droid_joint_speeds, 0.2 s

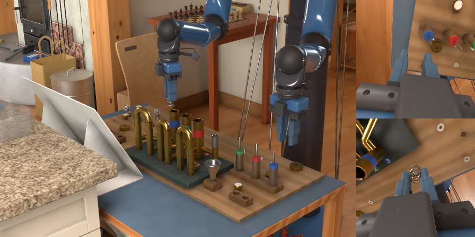R joints -18 13 95 0 -107 38, 489 -84 174, 0 0 -100, -35 -94 0, 21. L joints 25 16 90 0 -106 -25, 490 408 174, 0 0 -100, 0 -100 0, 28. Torso joints 750. Base. Camera 1667 1337 829, -60 -71 -37, -75 66 -3

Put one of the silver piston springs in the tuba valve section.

[-0.39, 0.51, -0.35, -0.03, -0.17, 0.17, 0.81, 0.00, 0.01, -0.02, 0.00, 0.01, 0.00, 0.70, 0.000, 0.000, 0.000, 0.00]
